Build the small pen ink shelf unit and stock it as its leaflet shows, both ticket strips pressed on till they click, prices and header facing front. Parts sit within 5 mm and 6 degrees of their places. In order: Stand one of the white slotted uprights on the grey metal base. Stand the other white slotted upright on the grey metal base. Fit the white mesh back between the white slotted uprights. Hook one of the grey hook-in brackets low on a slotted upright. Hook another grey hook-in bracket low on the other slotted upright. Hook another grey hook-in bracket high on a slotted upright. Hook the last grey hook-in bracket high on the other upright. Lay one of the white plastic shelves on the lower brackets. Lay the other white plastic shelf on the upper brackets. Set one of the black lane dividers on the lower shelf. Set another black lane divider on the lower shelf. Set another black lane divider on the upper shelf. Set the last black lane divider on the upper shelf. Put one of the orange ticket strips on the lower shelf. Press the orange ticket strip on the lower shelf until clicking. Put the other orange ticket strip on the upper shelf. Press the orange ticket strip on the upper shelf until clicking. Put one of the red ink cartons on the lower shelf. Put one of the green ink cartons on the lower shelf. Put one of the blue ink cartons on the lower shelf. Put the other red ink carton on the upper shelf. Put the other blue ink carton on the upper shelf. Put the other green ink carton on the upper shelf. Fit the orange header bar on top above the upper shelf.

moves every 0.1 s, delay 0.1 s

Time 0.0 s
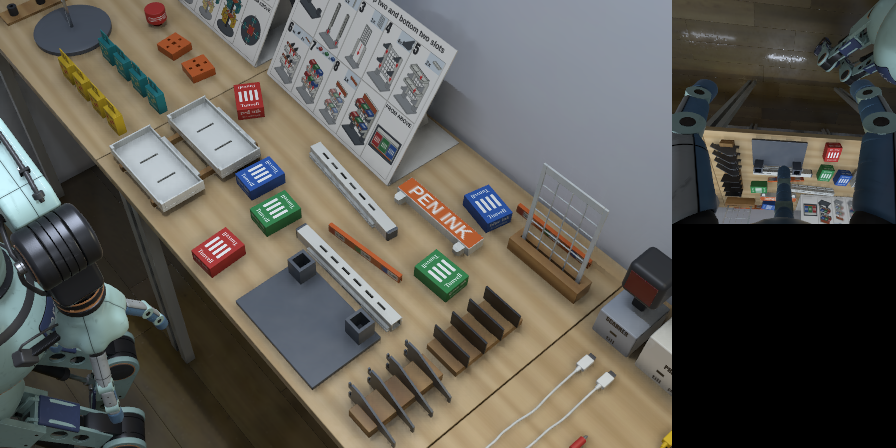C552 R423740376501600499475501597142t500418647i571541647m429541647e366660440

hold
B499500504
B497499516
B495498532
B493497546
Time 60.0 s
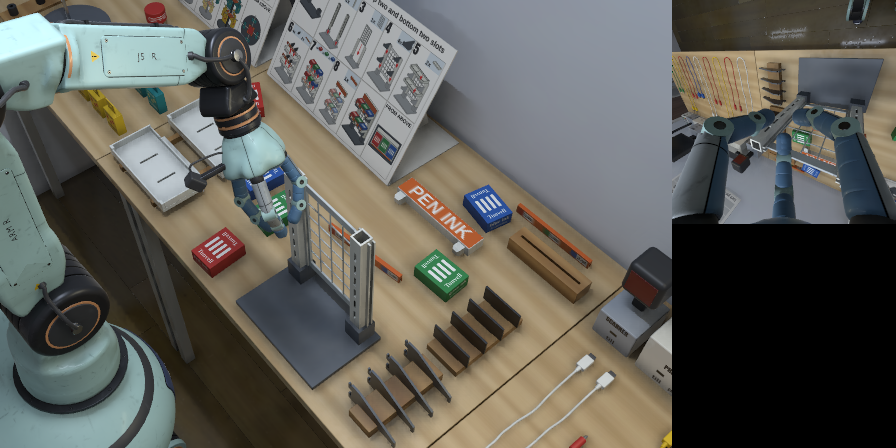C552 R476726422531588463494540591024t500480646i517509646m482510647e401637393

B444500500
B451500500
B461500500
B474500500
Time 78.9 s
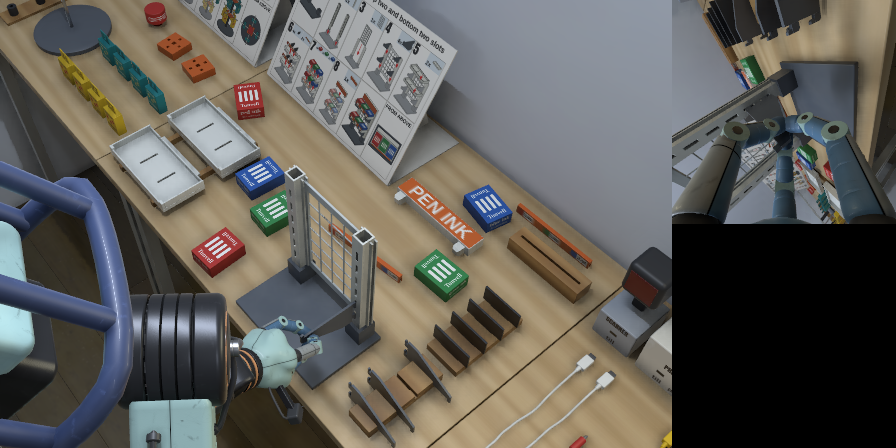C552 R487777405556556562418547531000t500496644i506504643m492506645e462662335

R489500505500510500500t498526480
R490499506500511500500t498526480i474487479
R491500507500511500500t498526480
R492501508500510500500t498526480
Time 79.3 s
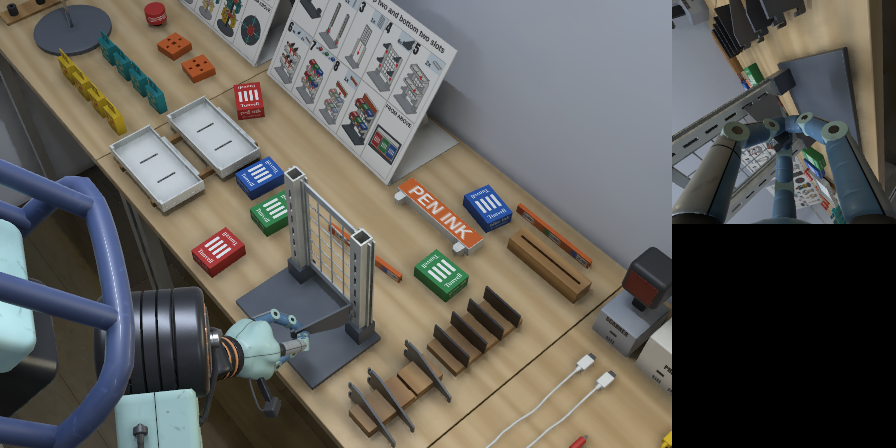C552 R482777407564556553423547543000t500496644i506504643m492505645e457664338

R492500509500510500500t498526480
R493499507500509500500t498526480
R495499506500507500500t498526480i475487479
R497500503500504500500t498526480
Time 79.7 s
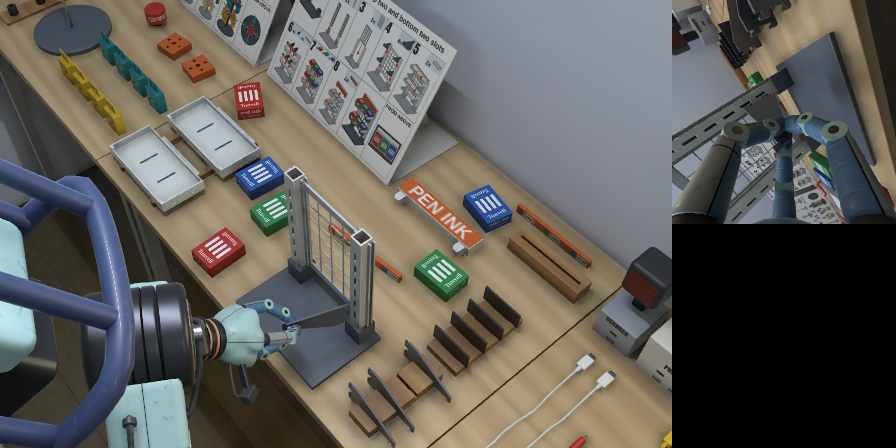C552 R479777410570557544429547553000t500496644i506504643m492505645e452668341

R499500501t498526480
Rt498526480i475487480
Rt498526480
R501500500t498526480
R504499500t498526480
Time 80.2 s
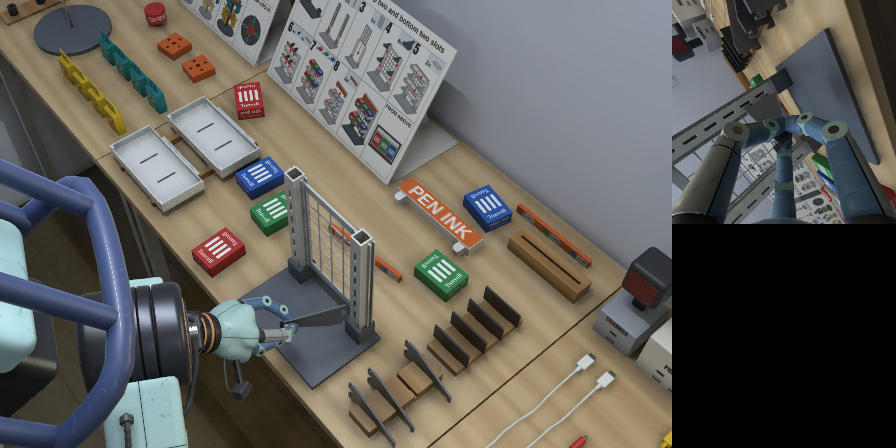C552 R478777411572557540432547556000t500496644i506504643m492505645e451669342

R507499500499499499500t498526480m533472459
R508499501t498526480
R507499502500499499500t498526480
R505500502t498526480
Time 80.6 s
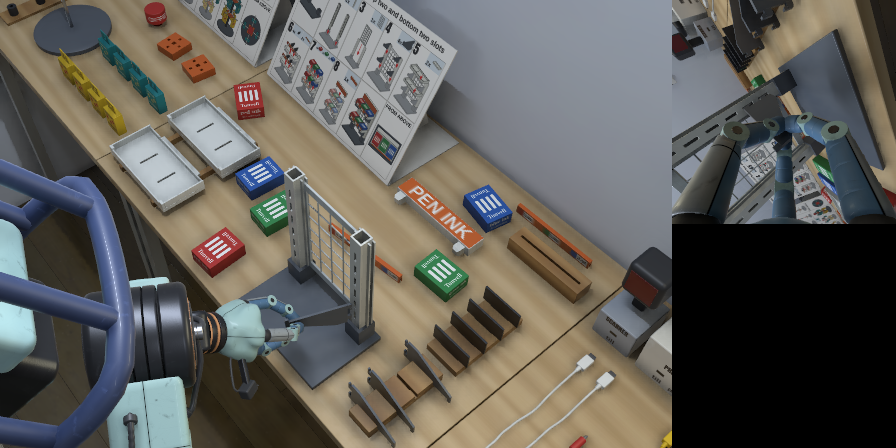C552 R481777411572556540432548555000t500496644i506504643m492505645e453669342

R503500502t498526480
R501500502t498526480i476487481
R500500502t498526480
R500500501500499500500t498526480
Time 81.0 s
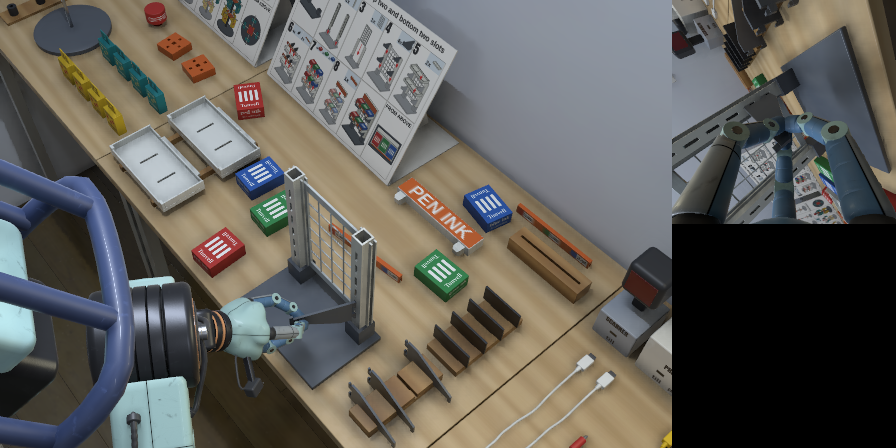C552 R482777412572556541432548555000t500496644i506504643m492505645e453669342

R502500500500497500500t498526480
R505500495500493500500t498526480
R506500491500488500500t498526480
R508500489500485500500t498526480
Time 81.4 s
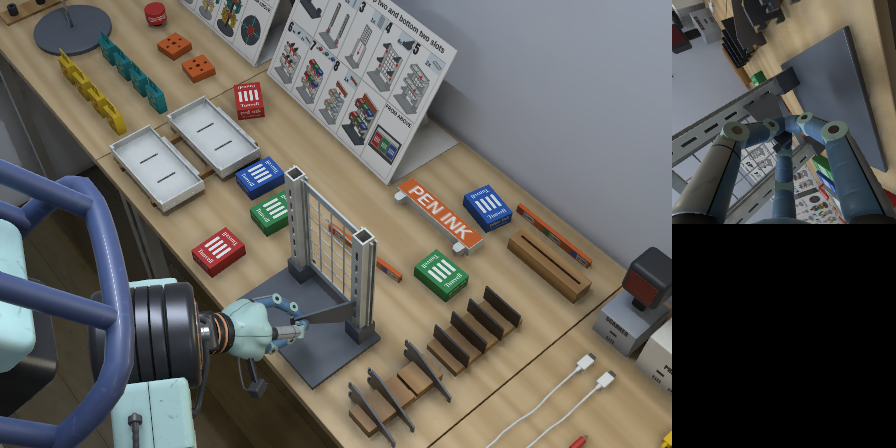C552 R483777412570556544429548551000t500496644i506504643m492505645e455668341

R509500488500485500500t498526481
R510501488500485500500t497526481i477488482
R509501490500486500500t497526481
R505501494500492500500t497526480
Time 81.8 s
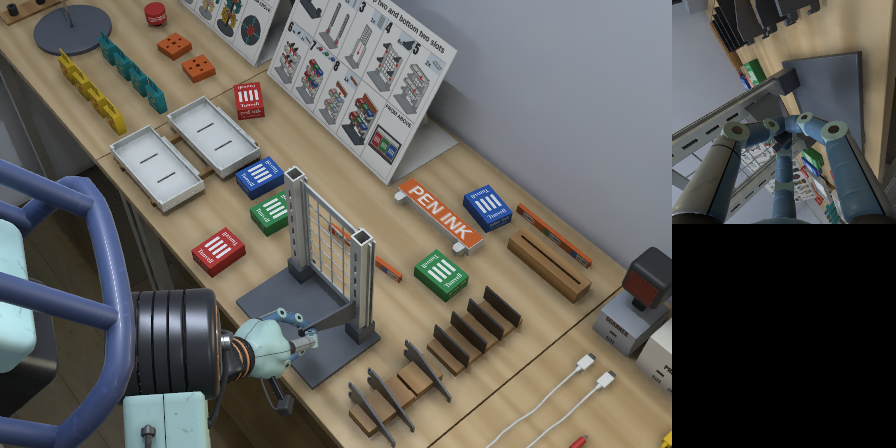C552 R487777407559556559420549534000t500495644i506504643m492505645e461663336

Rt497526480
Rt497526480m534472458
Rt497526480
Rt497526480
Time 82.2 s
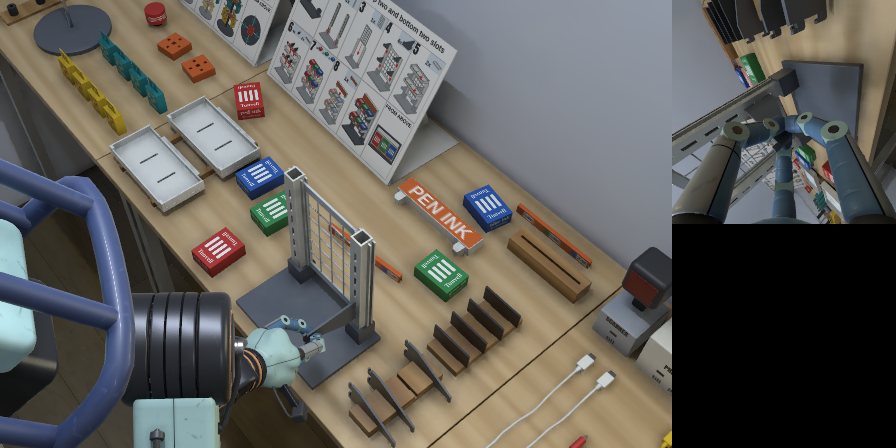C552 R488777406554556563417549528000t500495644i506504643m492505645e463662335

R500500500499500502500t497526480
R500501500t497526480i477488483
R501501501499500501500t497526480
R502501502t497526480i478488483
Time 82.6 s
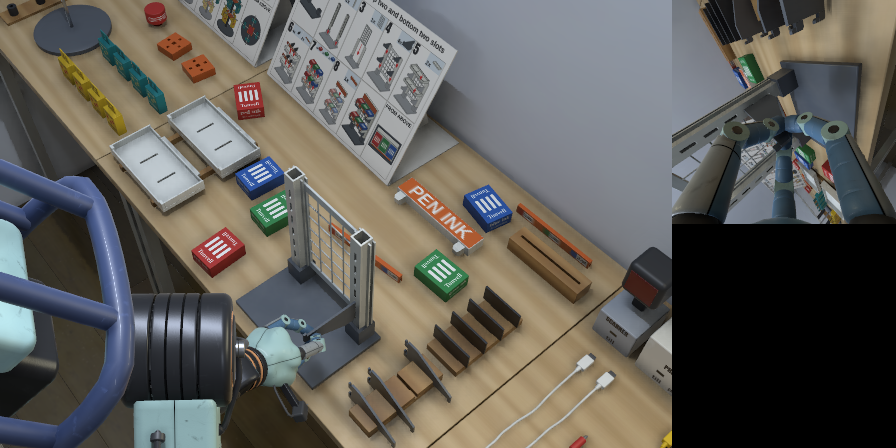C552 R488777406553557563417548527000t500495644i506504643m492505645e464661335

R501502501t497526480
R501503500t497526480
R501504501501500499500t497526480
R500504501t497526480
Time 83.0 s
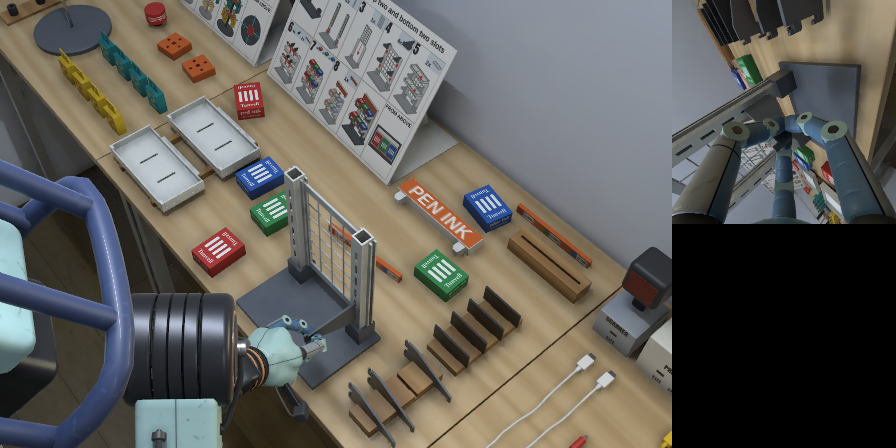C552 R488778406553558562416548527000t500495644i506504643m492505645e464662335

R500505501501500499500t497526480
R501504500t497526480
R501502500t497526480
Rt497525481i476486479m533473459
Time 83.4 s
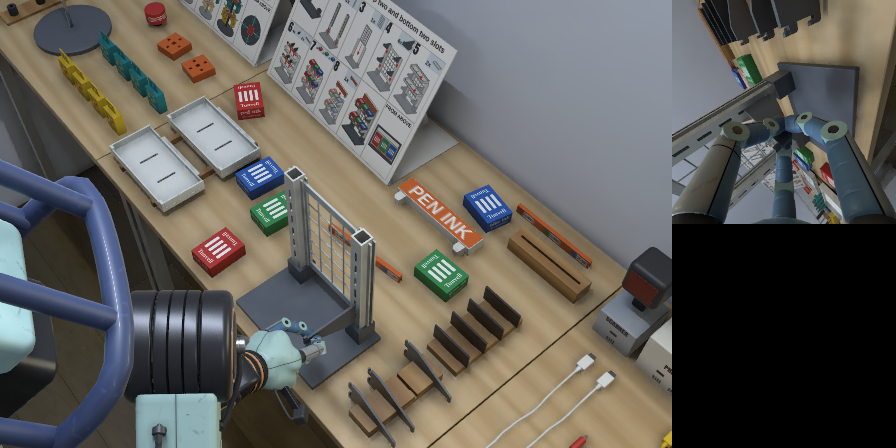C552 R488780406554556563417548528000t500495644i506504643m492505645e463663337

Rt498525482i470482470m534474460
Rt498525482
Rt498520487i476486479m529479472
Rt500507496i491495494m511491492
Rt500499500i501501500m499500500
Rt500497500i503502500m498501500
Rt500495500i504503500m496502500
Rt500490501i505503502m494503500
Rt500488501i505503502m493503500
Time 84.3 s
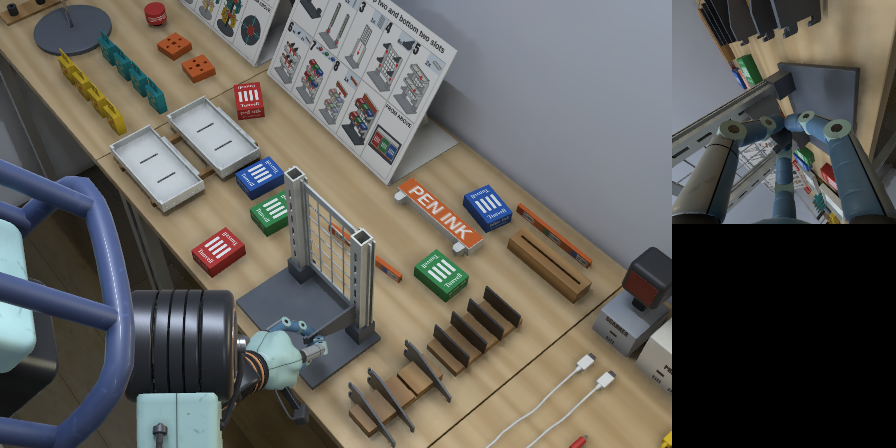C552 R488780406554556563417548528005t500491645i509505643m489507646e464664337

Rt500493501i505503503m496502501
R499499499m499500501
R497497496
R494494493
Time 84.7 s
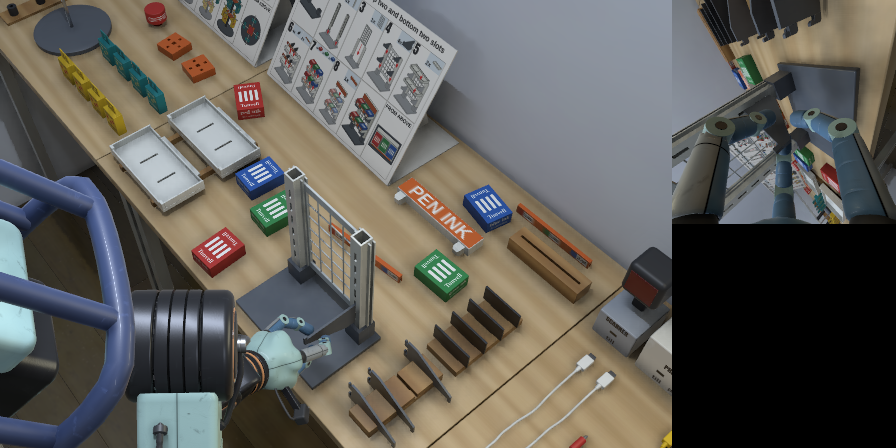C552 R488780406554556563417548528020t500481646i514508646m483510646e464664337

R491490490i501501500
R490489488
R491491490
R494494493
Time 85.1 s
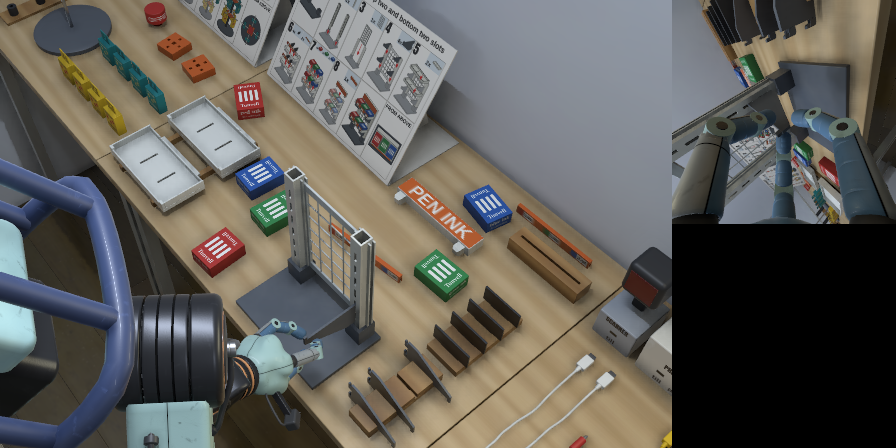C552 R484776402554556563417548528020t500482646i516509646m484509647e462660333

R497497497
R499499499
hold
hold
R500498498502505503500
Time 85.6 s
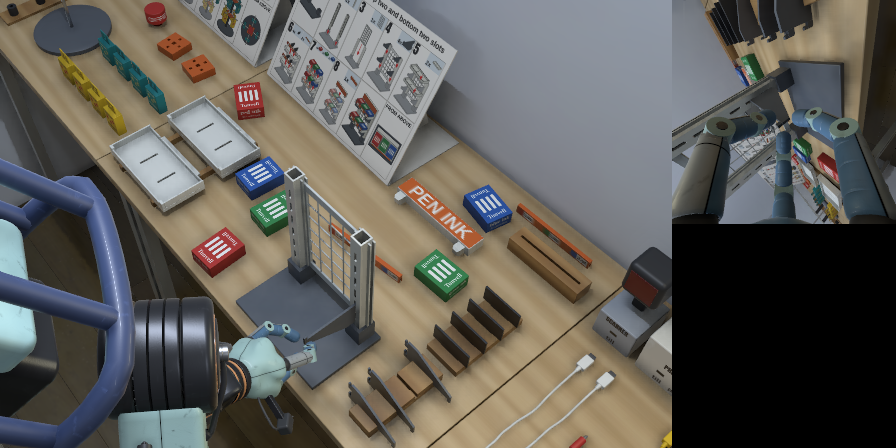C552 R483774400554556563417548528021t500482646i516509646m484509647e461658331

R501495495504511506500
R503492492507518509500
R505490490508524512500
R506490489509527514500
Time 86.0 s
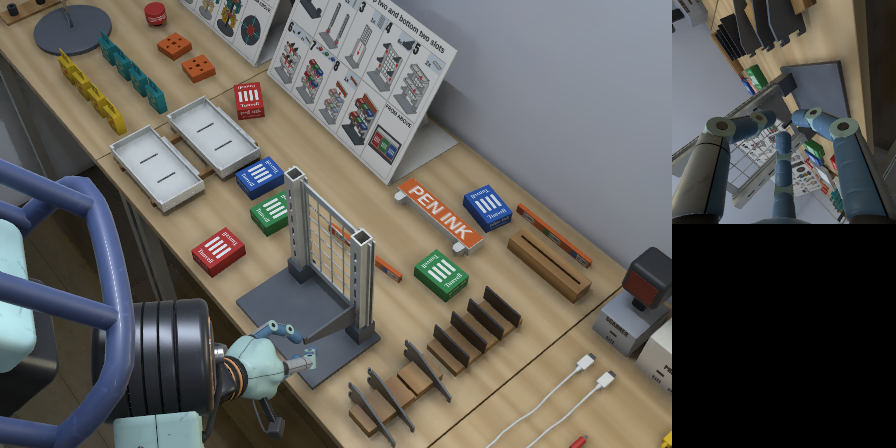C552 R484772398558557558419539544021t500482646i516509646m484509647e460657329

R507492487509529515500
R508495488509529515500
R510497490508529514500
R511498491507529514500
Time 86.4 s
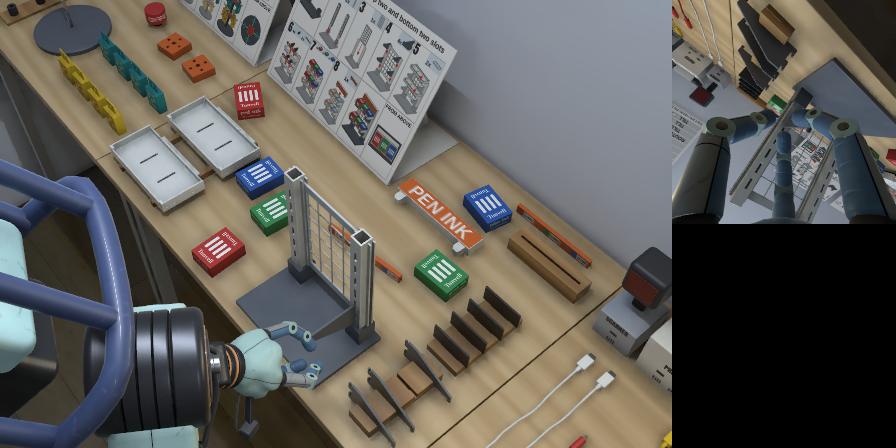C552 R487769392565565539439514578021t500482646i516509646m484509647e460654325

R512499492507529514500
R513500493507529514500
R514501495507530514500
R516502496507530514500
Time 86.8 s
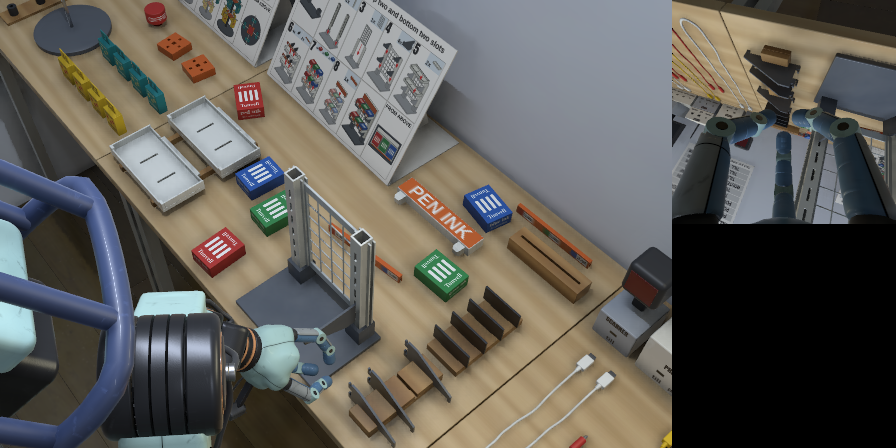C552 R492769388562576518478494597021t500482646i516509646m484509647e464653324

R518503496507530514500
R519503497507529514500
R519503497507530514500
R519504496507530513500
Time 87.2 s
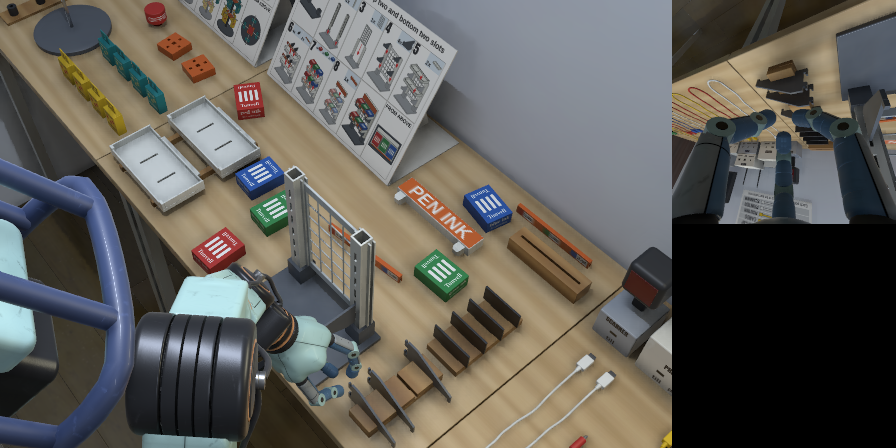C552 R499770386549587501526484595021t500482646i516509646m484509647e471654324

R518505495507530513500
R518506494507531513500
R519506494506530512500
R518507494505531512500
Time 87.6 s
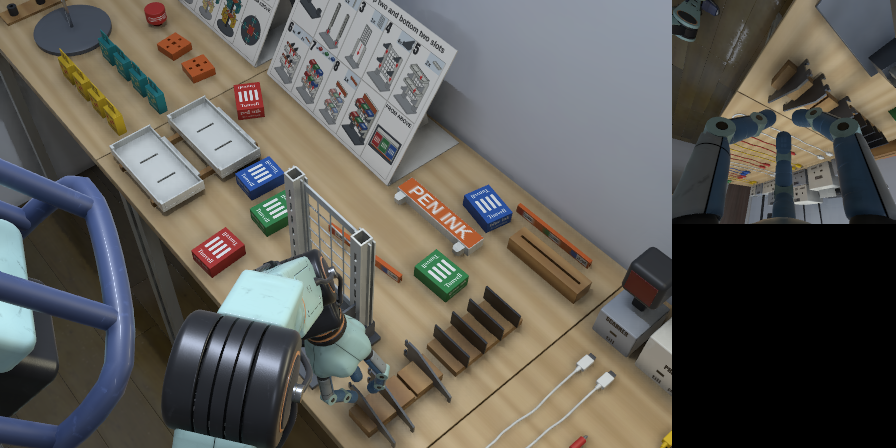C552 R507773383528596493569485571021t500482646i516509646m484509647e479655324

R517508493504531512500
R517509493504531512500
R516510494503531512500
R515509495503531512500
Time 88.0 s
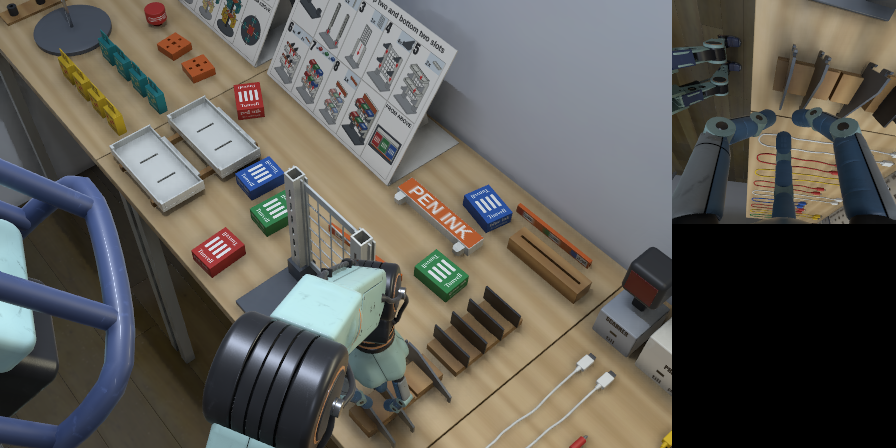C552 R514776381505600492595497530021t500482646i516509646m484509647e488658324

R515509496503531513500
R515509497502530513500
R515509499502530513500
R516509501502530514500
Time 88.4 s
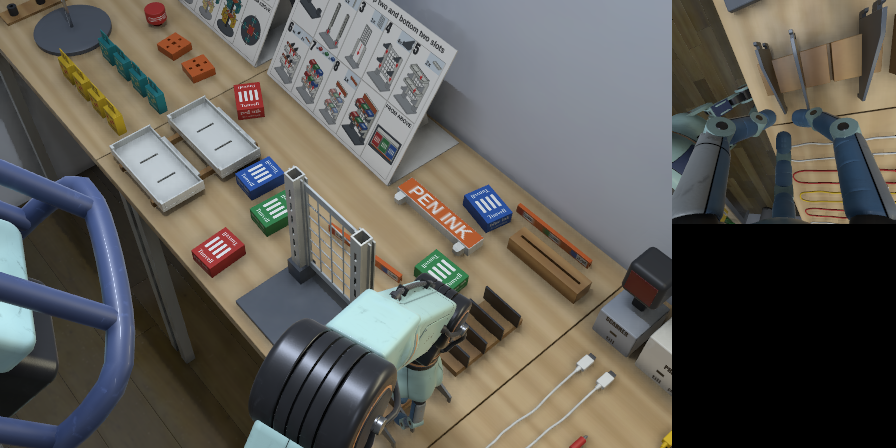C552 R520780379483599498597516483021t500482646i516509646m484509647e498662324

R517508503503530515500
R519507505503530515500
R520506505503529515500
R522506506504529515500
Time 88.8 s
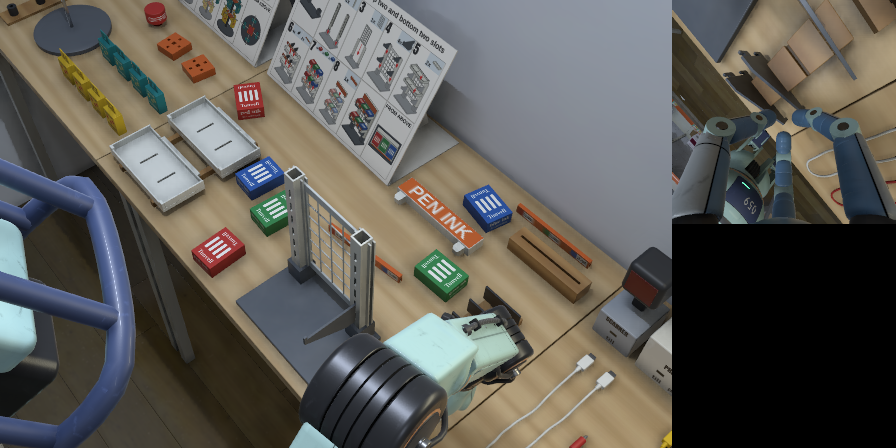C552 R527783380466593512578535447021t500482646i516509646m484509647e508668323

R524506508505529515500
R527506509505528515500
R527506509505526515500
R524507509505522513500
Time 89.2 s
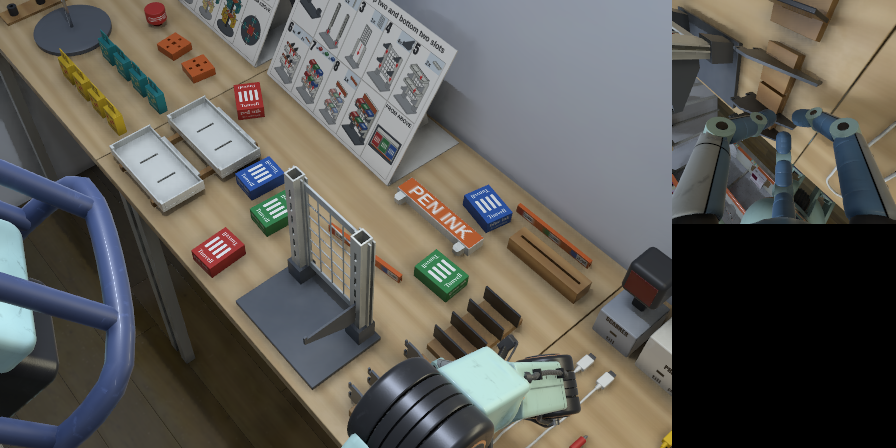C552 R538786385454581537532554422021t500482646i516509646m484509647e519675321

R517508509505517509500
R509509509503512506500
R503509507502506503500
R500505504501503501500
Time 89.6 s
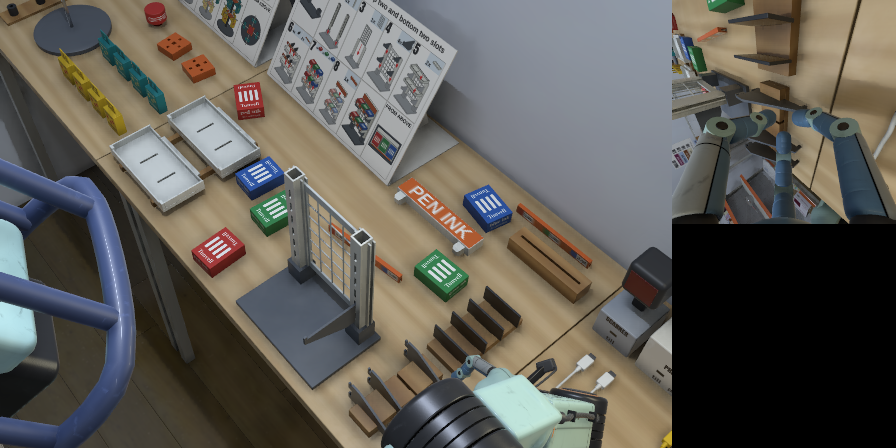C552 R546789390454571554502562421021t500482646i516509646m484509647e526682320

hold
R499500500500500500500
hold
R500501500
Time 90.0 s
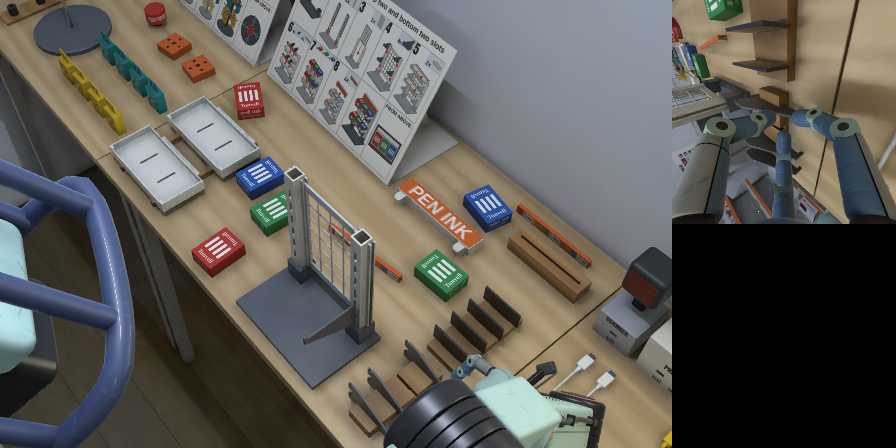C552 R546790391455570556499562422021t500482646i516509646m484509647e526683320

R497505503
R494509506499499499500
R492513510
R491514512
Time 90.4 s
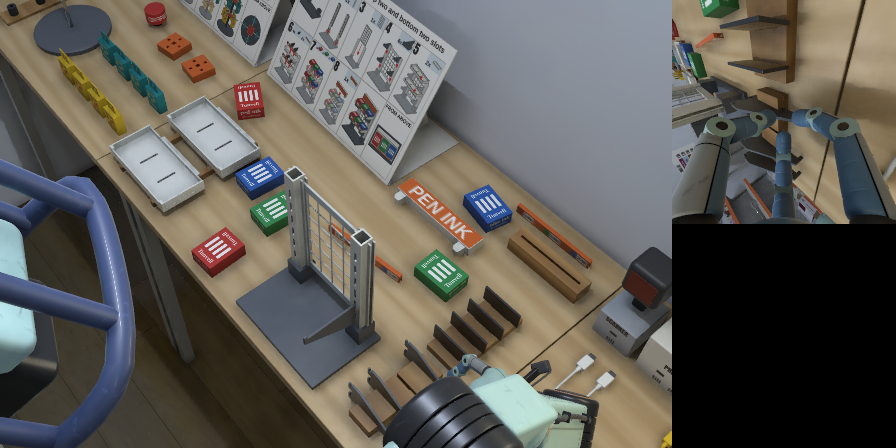C552 R544792392455570555500562421021t500482646i516509646m484509647e526685321

R492512510
R495509506
R497505503
hold
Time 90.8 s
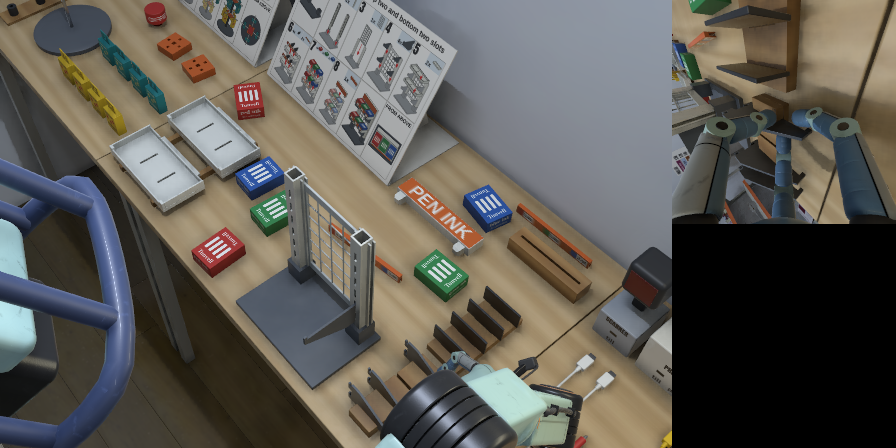C552 R541798396455571555500561421021t500482646i516509646m484509647e526688325

hold
Rt500504500i496498500m505498500
hold
Rt500504500i496498500m505497499
Rt500504500i496497500m505497499
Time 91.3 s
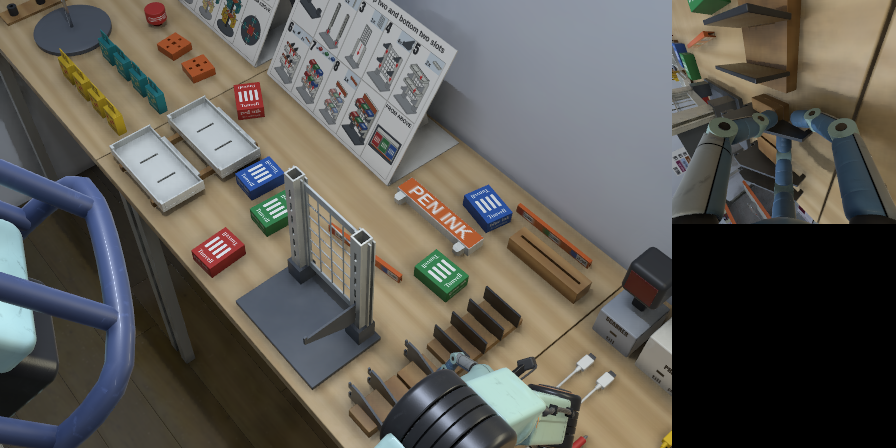C552 R541798396455571555500562421015t500484646i514508646m487508647e526688325

Rt500504500i496497500m505497500
Rt500500501i496497500m499500500
Rt500499500i496498500m499500500
Ri495498500m499500499
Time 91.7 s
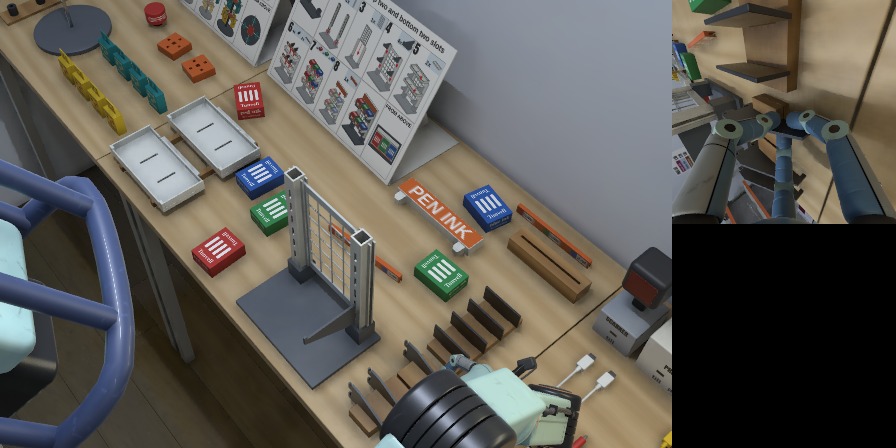C552 R541798396455571555500562421008t500487647i510505647m489506648e526688325

Ri495498500
Rt500503499i497499498m504498498
Rt500510496i490494493m513493494
Rt500517491i482490485m521488486
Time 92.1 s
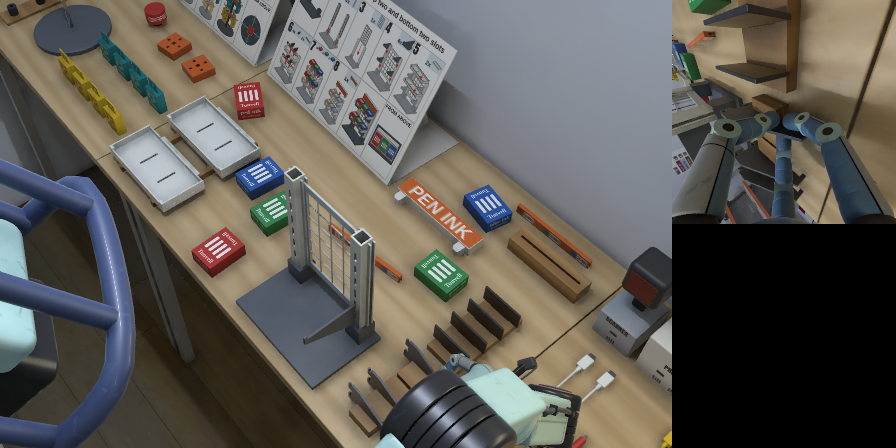C552 R541798396455571555500562421007t500486647i506503647m488507647e526688325

Rt500521488i476488481m526485481
Ri477491483
Ri478490482
Rt500512493i484493489m519490488
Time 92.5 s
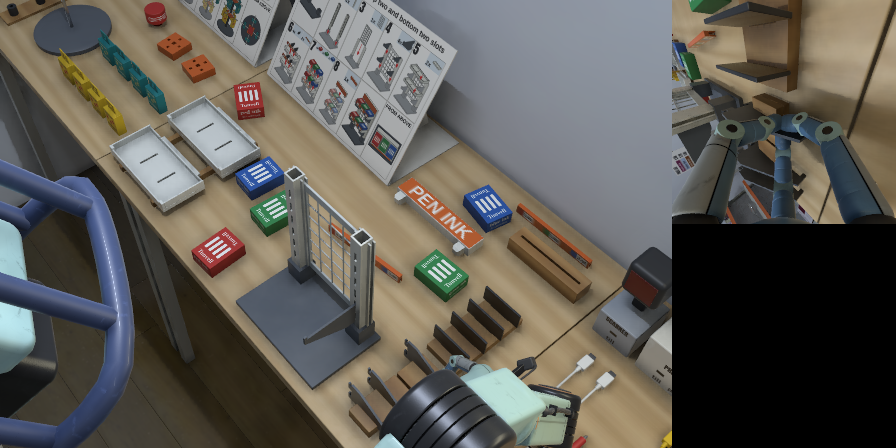C552 R541798396455570555501562421000t500491645i504500644m491504646e526688325

Rt500511494i485493490m518491489
hold
hold
R500493501t500508495i488495492m514493491
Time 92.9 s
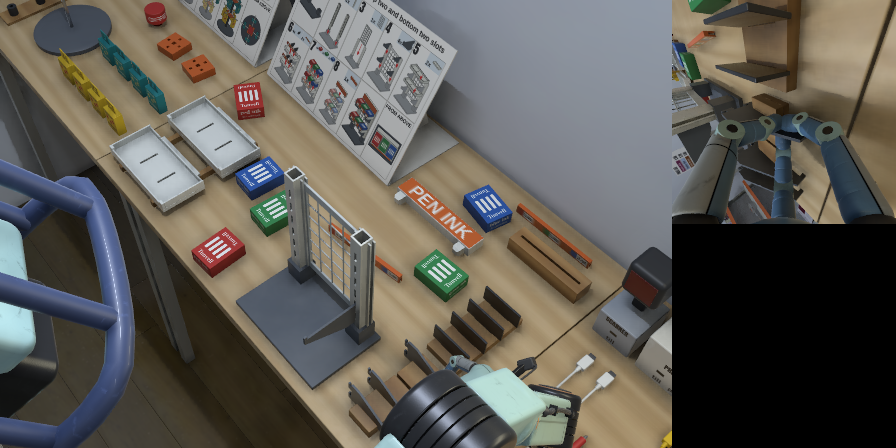C552 R541798396455571555500562421000t500491645i505501644m490505646e526688325

R501484501t500504498i493498496m510495495
R501476500t500503498i495499497m508496496
R500473500t500502499i495500498m507497497
R500471500502500501500t500501500i498501500m504498498
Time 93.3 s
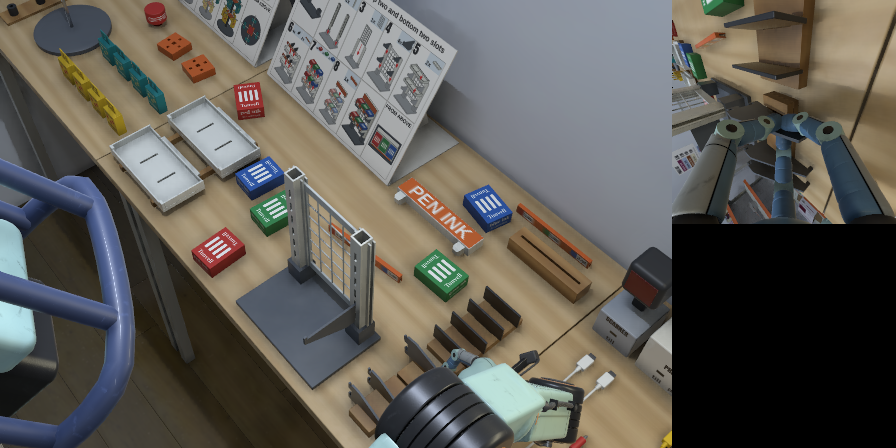C552 R541793396455571555501562421001t500490645i505501645m490505646e524684324

R500471500503500503500t500501500
R501471499504500504500
R501471499506500505500t500501499i498501499m503498498
R501473500509500507500t500500499i499501499
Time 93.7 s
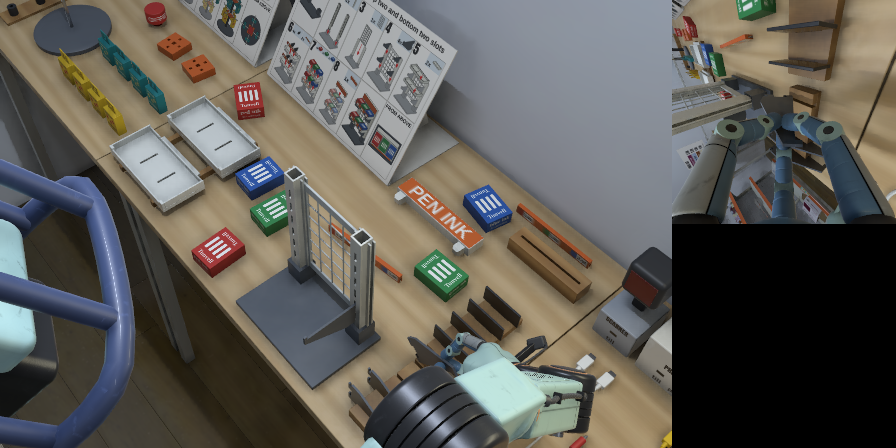C552 R541779396453567558498565424003t500489646i506502646m490506647e521677320

R501477499510499508500i499501500m502499499
R501484499509499507500
R500490500507500506500i499501500
R500495500t500500501
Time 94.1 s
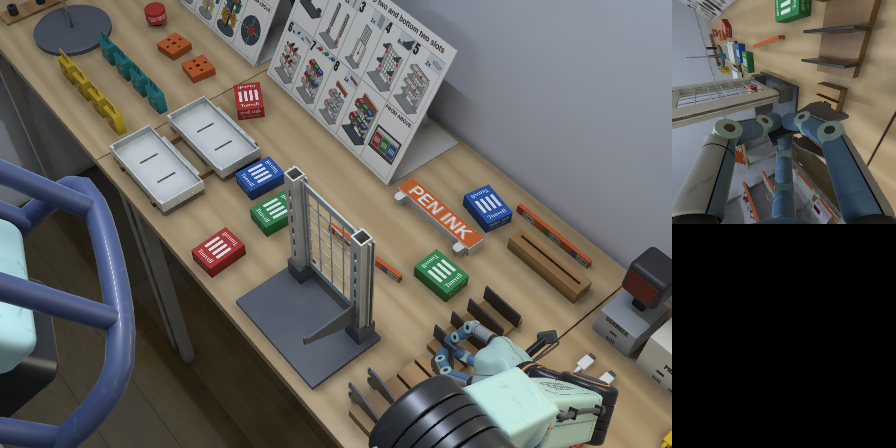C552 R541768396447554565492573433005t500488645i507502646m489506647e523676317

hold
R500500500501500501500i499501500m502499499
hold
hold
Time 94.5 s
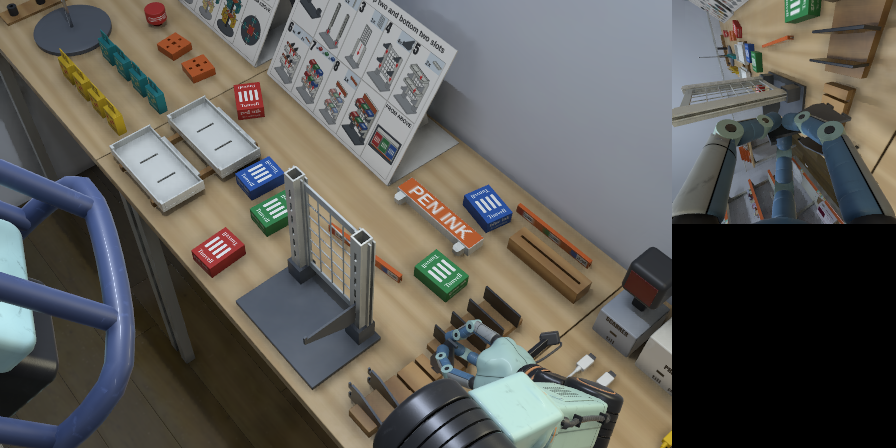C552 R541767396445550567489575435005t500488646i507502646m489507647e524677317

R494497500499497496500t500502499i497500499m504497498
R487493501498493492500t500509495i488495492m513492492
R480489502497489488500t500517490i478489484m523486484
R475486501497485484500t500521486i473486477m528483476
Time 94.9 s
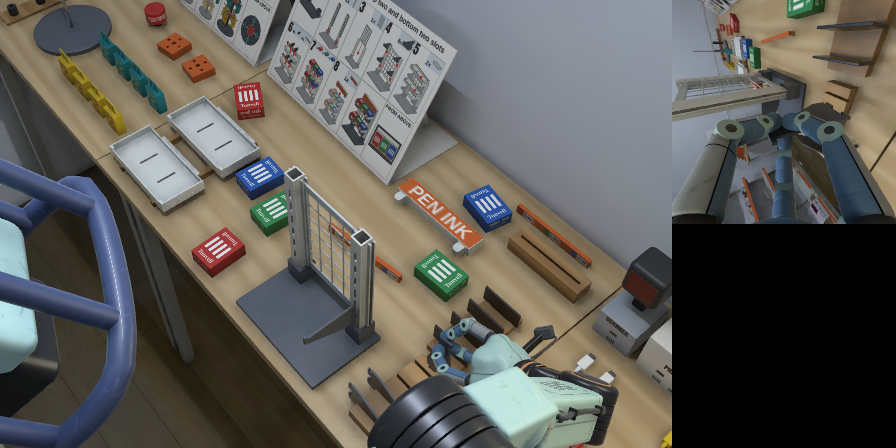C552 R538766396445554564497575434003t500490646i506502645m490506646e521675317

R469483500497481479500t500521486i472486476m529483475
R467482499497479477500t500523484i469484472m532482471
R467482499497477476500t500525481i467483467m535481467
R468483499498477476500t500527480i466482465m536480465
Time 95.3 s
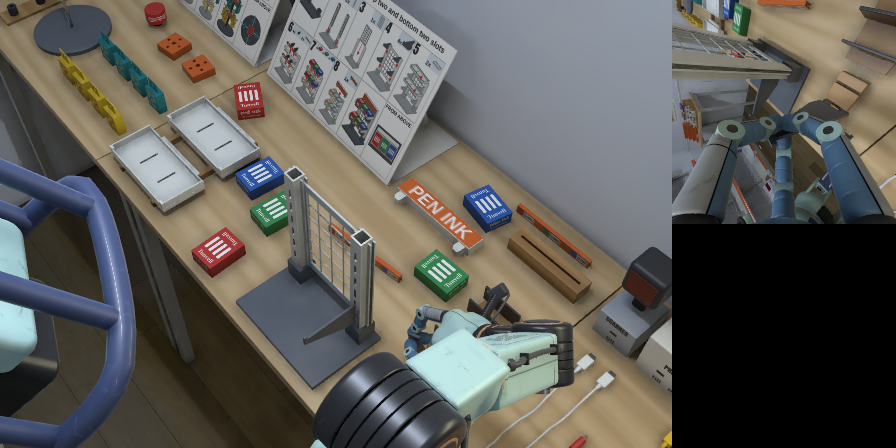C552 R526759396449572547537567436000t500492644i505501644m491505645e508663317

R469484500499477476500
R469485501499476477500t500526480
R467487504499475477500
R464490506500475478500
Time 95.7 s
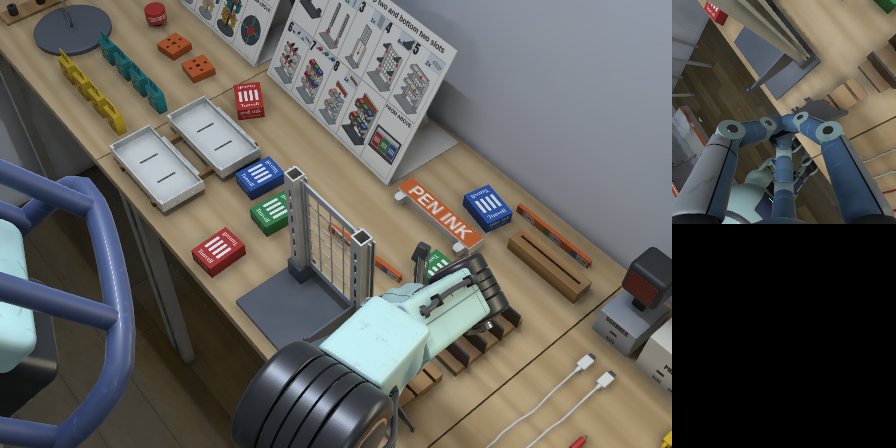C552 R512753395466589530578545456000t500493644i505501644m492505645e493653314

R457494510501475479500t500523483i468484469m533481469
R452499512501475481500t500519488i473487477m528484477
R446503514501475483500t500518489i474487479m527485479
R444508515501478486500t500519487i473486476m528484476
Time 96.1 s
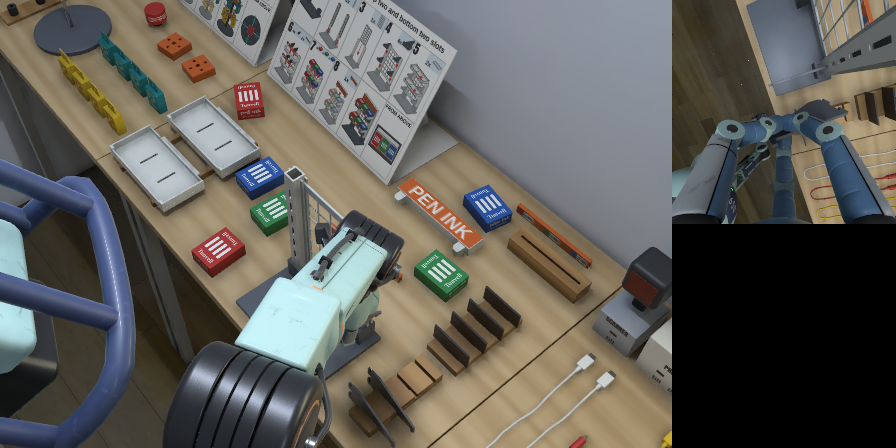C552 R496750398484596523597519486000t500492644i505501644m492505645e480648312

R445514517501481488500t500518488i474487478m527485478
R448521519501482489500
R459528525502484488500t500521485i471486474m530483474
R470534531502485486500t500524482i468484469m533481469
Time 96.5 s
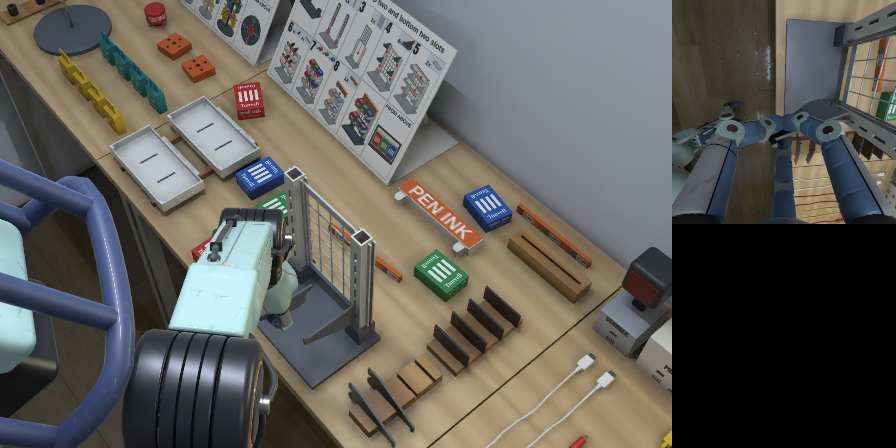C552 R470756406500598521597495522000t500492644i505501644m491505645e470650319

R483533533503487486500t500527480i466483465m535480465
R493530534504488487500
R502522529503491490500
R507515524502494493500
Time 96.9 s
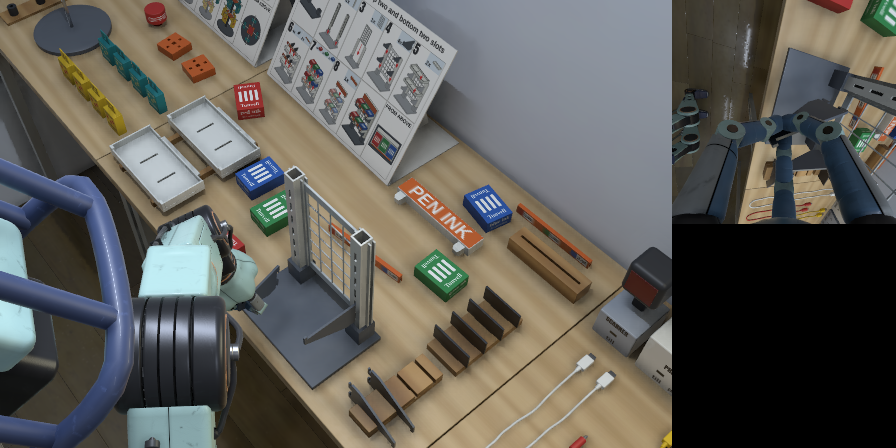C552 R461769419514596526589476539000t500493644i505501644m492505645e462661334

R510509518502497496500
R511505512
R507501506t500524482i468484468m533481468
Rt500519487i473487476m528484476
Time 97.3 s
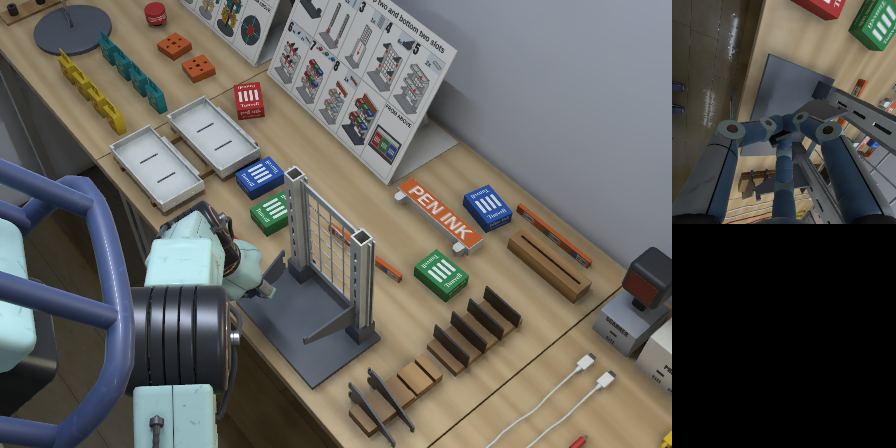C552 R464775429521593529583467545000t500493644i505501644m492505645e462667340

Rt500518488i474487478m527485478
hold
R501500500501500500500
R501500500503502499500
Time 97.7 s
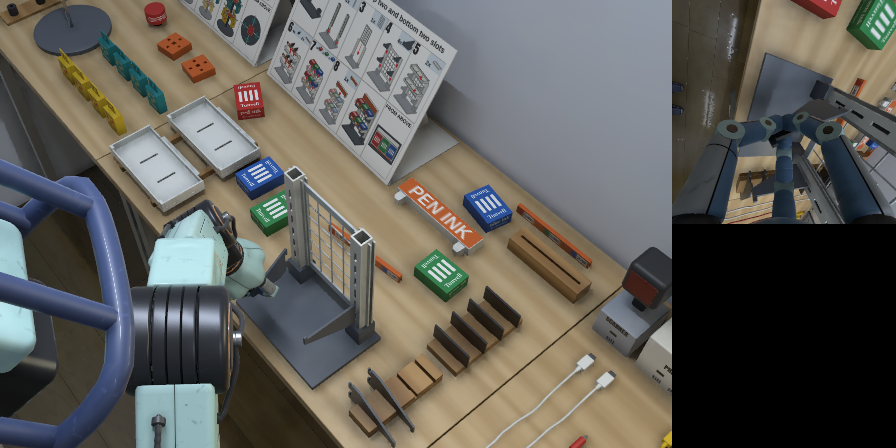C552 R465775429521593530583467545000t500492644i505501644m492505645e462667340

R501500500505504498500
R500500501506504498500
R500500501506504498500
R500500500504502499500
